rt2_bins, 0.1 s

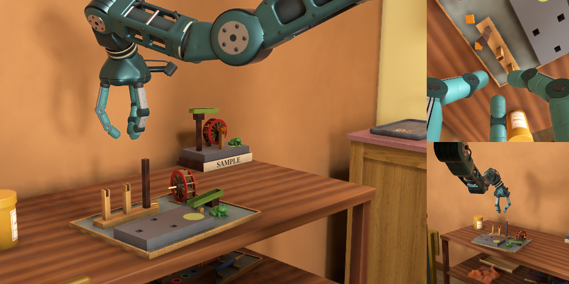R 567 308 189, 0 0 -100, -75 66 0, 26, tips 0 -21 153, 18 11 153, -18 11 153. Camera -563 690 412, 87 -44 -21, -45 -89 0

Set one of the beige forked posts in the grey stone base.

0 128 129 120 128 128 128 210 128 128 128 128 128 128 128 128 128
